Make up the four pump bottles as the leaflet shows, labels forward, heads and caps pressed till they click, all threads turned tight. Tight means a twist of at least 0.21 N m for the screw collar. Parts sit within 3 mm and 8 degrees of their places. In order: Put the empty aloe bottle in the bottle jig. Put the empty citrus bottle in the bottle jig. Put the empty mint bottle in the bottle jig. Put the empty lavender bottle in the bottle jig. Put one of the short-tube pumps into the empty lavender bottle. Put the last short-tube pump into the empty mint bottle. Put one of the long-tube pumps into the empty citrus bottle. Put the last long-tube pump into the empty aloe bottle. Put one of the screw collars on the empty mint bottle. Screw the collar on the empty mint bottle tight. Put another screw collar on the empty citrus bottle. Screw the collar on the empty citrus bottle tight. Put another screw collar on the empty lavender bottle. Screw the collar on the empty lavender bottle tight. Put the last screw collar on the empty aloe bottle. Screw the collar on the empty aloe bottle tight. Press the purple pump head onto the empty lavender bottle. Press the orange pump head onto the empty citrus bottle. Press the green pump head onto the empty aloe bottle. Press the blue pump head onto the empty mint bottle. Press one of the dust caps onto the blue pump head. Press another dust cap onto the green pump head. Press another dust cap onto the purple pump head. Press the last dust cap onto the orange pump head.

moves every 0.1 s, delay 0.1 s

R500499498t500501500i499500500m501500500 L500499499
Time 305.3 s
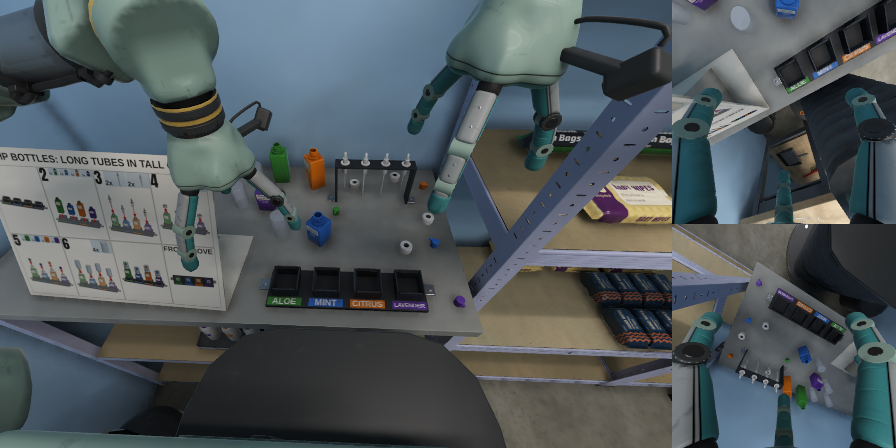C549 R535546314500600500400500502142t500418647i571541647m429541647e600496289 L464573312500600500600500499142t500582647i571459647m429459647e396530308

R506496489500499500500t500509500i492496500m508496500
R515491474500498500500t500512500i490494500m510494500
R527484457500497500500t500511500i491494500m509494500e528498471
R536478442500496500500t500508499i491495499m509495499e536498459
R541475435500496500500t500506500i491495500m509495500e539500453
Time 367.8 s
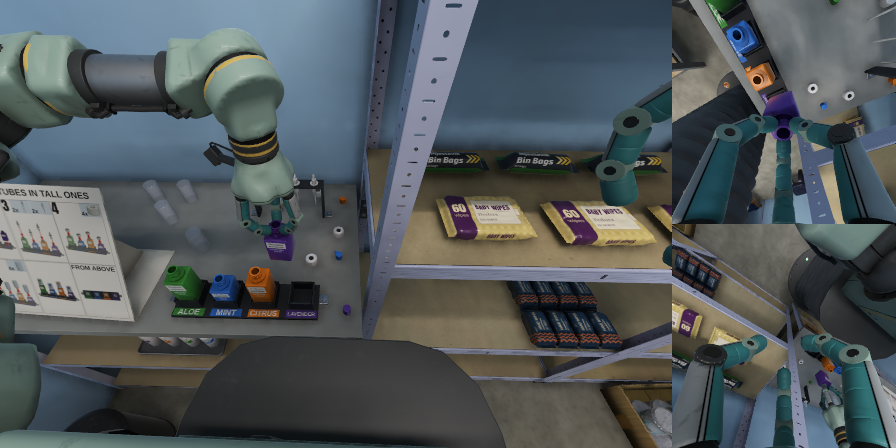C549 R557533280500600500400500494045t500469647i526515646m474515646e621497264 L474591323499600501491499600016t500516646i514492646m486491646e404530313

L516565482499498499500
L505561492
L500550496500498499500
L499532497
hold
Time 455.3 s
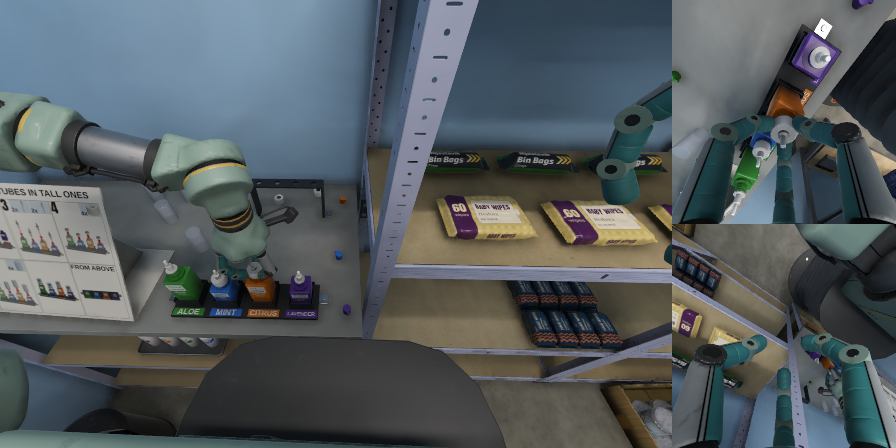C549 R557533280500600500400500494045t500469647i526515646m474515646e621496264 L459615318497600501580503440023t500519645i517490645m483490645e394535308

L499500498500578501500e504481498
L499500498500578501500
L499500499500577500500
L499500499499577500500
L499500499499577500500
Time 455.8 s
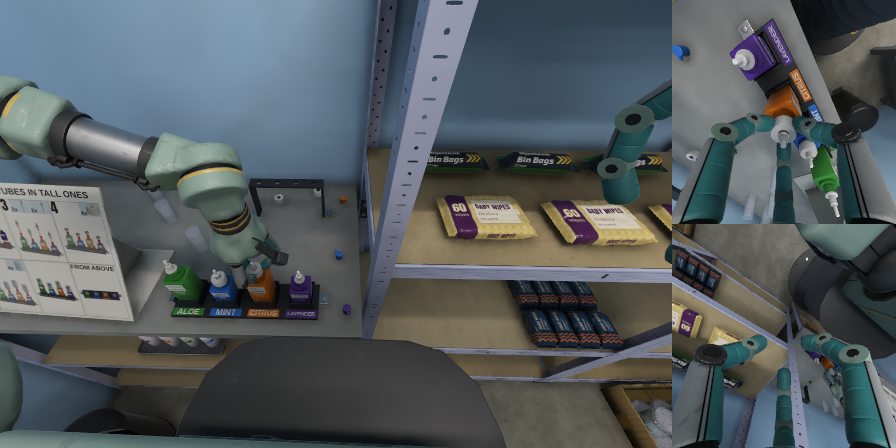C549 R557533280500600500400500494045t500469647i526515646m474515646e620496264 L458615318499600503489503401023t500519645i517490645m483490645e395528307

L499500499500573500500t500490496i486509493m515508493
L499500499500553500500t500497499i495503498m505503498
Lt500501500i501500500m499500500
L500499499499510501500t500502500i502499500m499499500
L500499499497497501500t500503500i503499500m498498500
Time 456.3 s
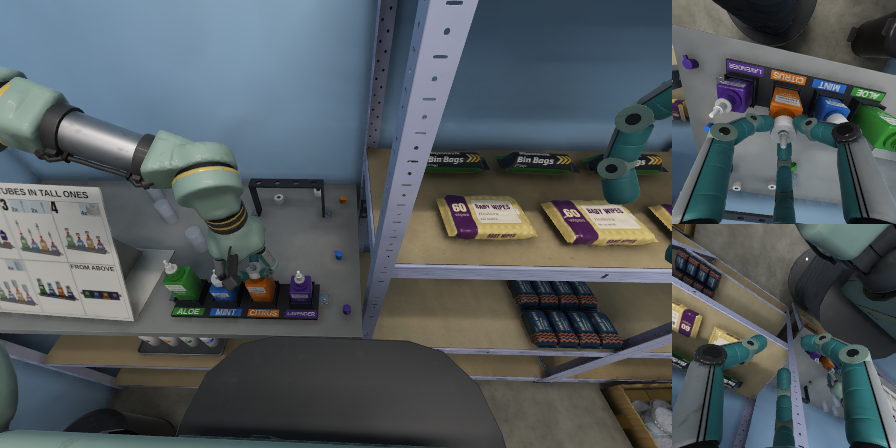C549 R557533280500600500400500494045t500469647i526515646m474515646e620496264 L458615318501600503424503435026t500521646i518489646m481490646e396524306

L500498500497474501500t500504500i504499500m497498500
L500498499498451501500t500506500i505497500m495496500
L500498499499432500500
L500499499500424500500t500504501i503498501e497513502
L500499499501420500500m498499501
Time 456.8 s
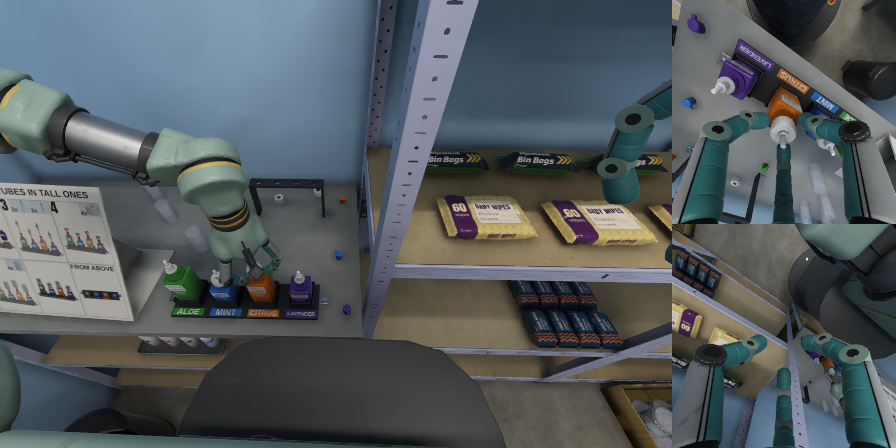C549 R557533280500600500400500494045t500469647i526515646m474515646e620496264 L458615318500600500463500407039t500527646i524486646m476486646e396526306

L500499499501419500500
L500499499501419500500
L500499499500419500500
L500499499500419500500
L500499499500419500500
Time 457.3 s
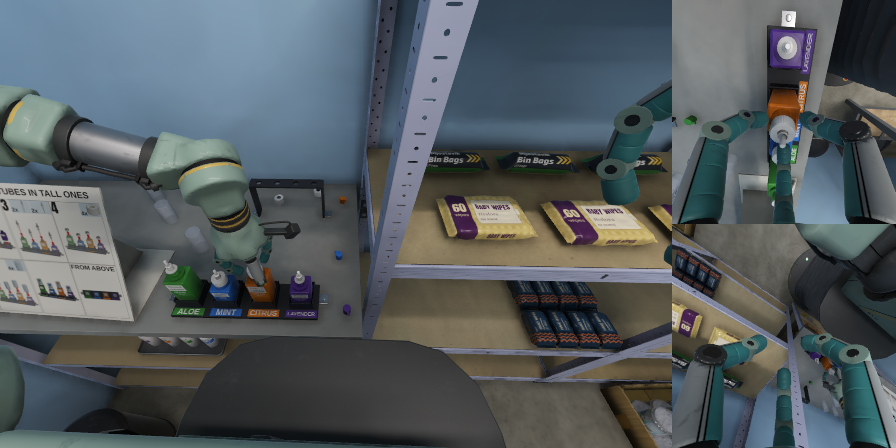C549 R557533280500600500400500494045t500469647i526515646m474515646e621496264 L459615318500600500564500423042t500529647i525485647m475485647e394532307

L500499499500419500500e496516501
L500499499501419500500
L500499500501419500500
L500499499500419500500
L499499499500419500500
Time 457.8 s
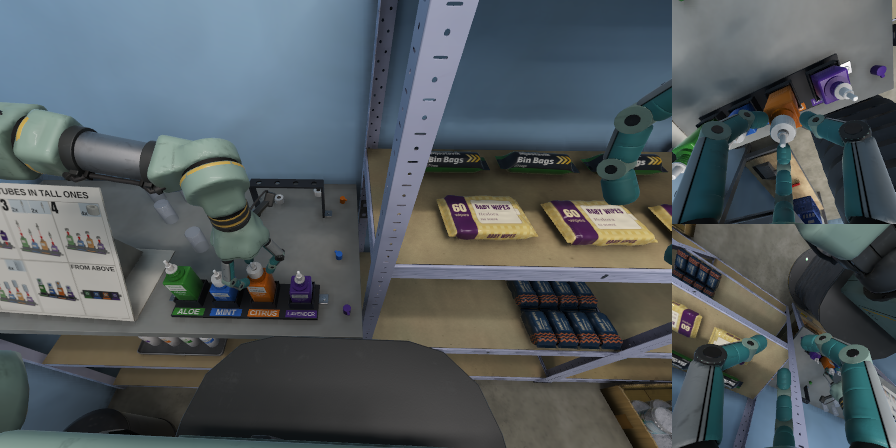C549 R557533280500600500400500494045t500469647i526515646m474515646e621496264 L459615318500600500598500520042t500529647i525485647m475485647e392538307

L499499499500419500500
L499499499501419500500
L500499499501419500500e497515500
L500499499501419500500
L500499499500418500500
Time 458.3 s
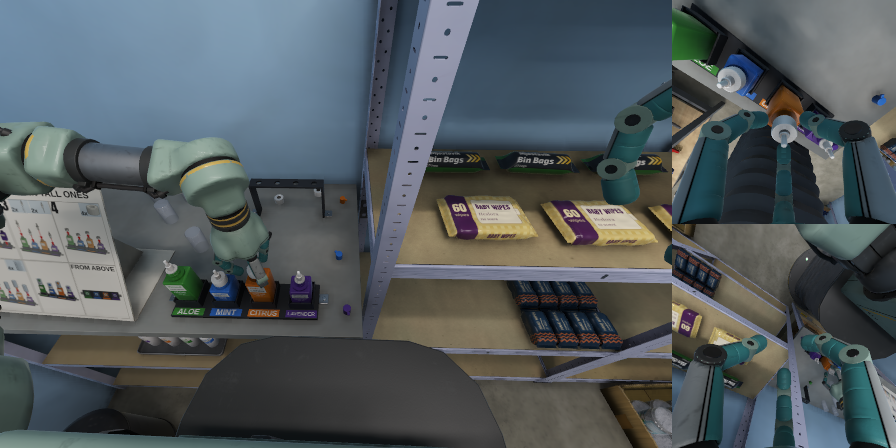C549 R557533280500600500400500494045t500469647i526515646m474515646e621496264 L459615318500600500528500596042t500529647i525485647m475485647e390545307

L500499499500418500500
L499499499500419500500
L499499499500419500500
L499499499500419500500
L500499499500419500500
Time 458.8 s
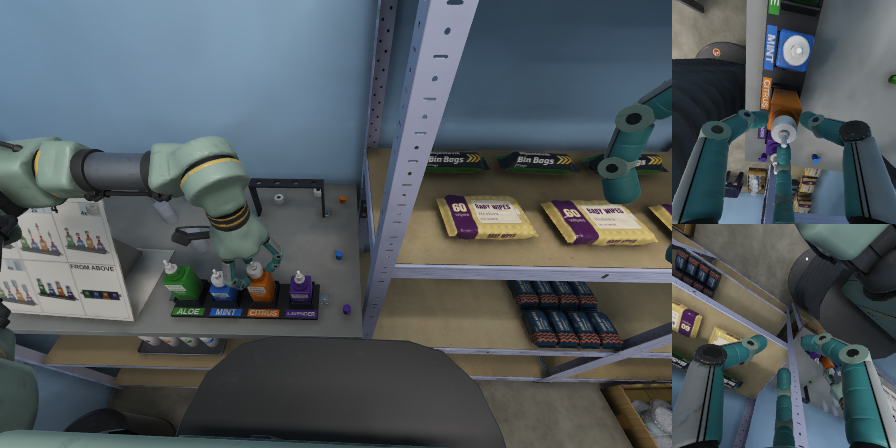C549 R557533280500600500400500494045t500469647i526515646m474515646e621496264 L458615318500600500429500570042t500529647i525485647m475485647e389552307

L500499499500419500500t500496500i496502500m504503500
L500499498500419500500t500494498i494504498m506504498
L500499498500422500500t500496500i497502500m503502500
L500499498501437500500t500494498i493504497m507504497
L500499499501456500500t500490497i488507495m512507495
